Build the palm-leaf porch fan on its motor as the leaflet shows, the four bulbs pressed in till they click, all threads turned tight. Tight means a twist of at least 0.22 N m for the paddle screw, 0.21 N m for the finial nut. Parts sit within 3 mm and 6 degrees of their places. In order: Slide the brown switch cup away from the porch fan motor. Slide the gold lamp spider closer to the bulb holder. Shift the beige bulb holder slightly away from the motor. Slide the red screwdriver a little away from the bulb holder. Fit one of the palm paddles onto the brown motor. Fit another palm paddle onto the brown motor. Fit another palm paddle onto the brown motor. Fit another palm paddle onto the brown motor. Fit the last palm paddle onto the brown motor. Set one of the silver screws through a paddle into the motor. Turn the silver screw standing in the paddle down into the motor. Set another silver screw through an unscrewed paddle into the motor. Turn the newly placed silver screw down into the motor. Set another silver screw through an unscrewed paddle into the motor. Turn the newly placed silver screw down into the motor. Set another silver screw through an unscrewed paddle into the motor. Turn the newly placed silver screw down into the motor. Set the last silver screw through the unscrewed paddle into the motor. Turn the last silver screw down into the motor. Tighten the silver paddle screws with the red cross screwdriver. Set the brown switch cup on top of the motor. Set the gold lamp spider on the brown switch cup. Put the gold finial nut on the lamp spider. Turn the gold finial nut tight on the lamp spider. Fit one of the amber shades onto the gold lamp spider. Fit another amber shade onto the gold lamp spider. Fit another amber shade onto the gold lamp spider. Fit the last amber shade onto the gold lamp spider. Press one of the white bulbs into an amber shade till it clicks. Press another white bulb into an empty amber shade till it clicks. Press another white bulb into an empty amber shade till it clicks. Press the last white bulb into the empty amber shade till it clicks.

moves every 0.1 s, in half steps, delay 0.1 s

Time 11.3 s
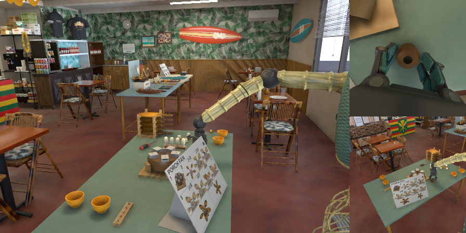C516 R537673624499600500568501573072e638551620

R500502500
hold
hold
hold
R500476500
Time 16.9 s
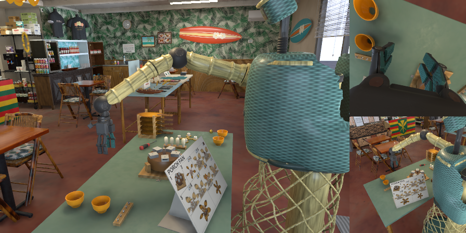C516 R410627559500600500524500597072e505519611

R515460528
R533460561
R551478589e531442581
R557496606e534450592
R560512608e536462591
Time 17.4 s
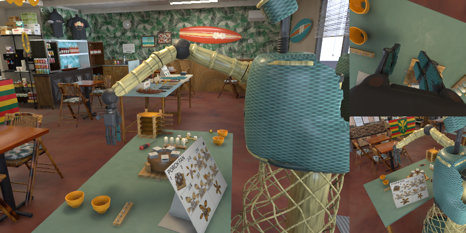C516 R420620577499600500524501597046e512505627

R562522610e536470588
R562524607e535476585
R562524610e538480582
R562524610e540484581
R560524608e541486576
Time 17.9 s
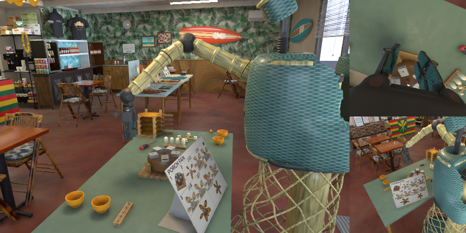C516 R437627607499600499524501597046e523498650

R559524607e542488575
R560524608e544492573
R560524608e546494573
R560524605e549498570
R559522607e550500569
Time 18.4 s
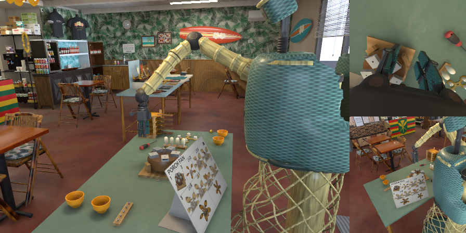C516 R453634637500600499524501597046e535496671

R559522607e552502568
R560524608e552506568
R560524605e556508566
R559522607e557510565
R560524605e559512563
